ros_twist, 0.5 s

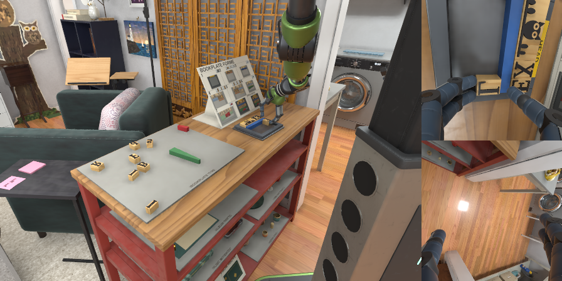R 412 -330 221, 59 -19 -78, 75 -24 62, 126, tips 0 -75 146, 12 74 147, -12 74 147. L 623 72 43, 19 17 -97, 73 63 25, 42, tips 0 30 145, 12 -29 147, -12 -29 147. Base. Camera -462 428 527, 87 -7 -48, -8 -100 0

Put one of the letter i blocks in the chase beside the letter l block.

right_twist: {linear: {x: 0.000, y: -0.001, z: 0.000}, angular: {x: 0.00, y: 0.00, z: 0.00}}
right_gripper: {position: 0.126}
right_thumb: {thumb_x: 0.000, thumb_y: 0.000, thumb_z: 0.000}
right_index: {index_x: 0.000, index_y: 0.000, index_z: 0.000}
right_middle: {middle_x: 0.000, middle_y: 0.000, middle_z: 0.000}
left_twist: {linear: {x: -0.022, y: 0.023, z: 0.050}, angular: {x: -0.02, y: 0.00, z: 0.09}}
left_gripper: {position: 0.042}
left_thumb: {thumb_x: 0.000, thumb_y: 0.000, thumb_z: 0.000}
left_index: {index_x: 0.000, index_y: 0.000, index_z: 0.000}
left_middle: {middle_x: 0.000, middle_y: 0.000, middle_z: 0.000}
cmd_vel: {linear: {x: 0.000, y: 0.000}, angular: {z: 0.000}}
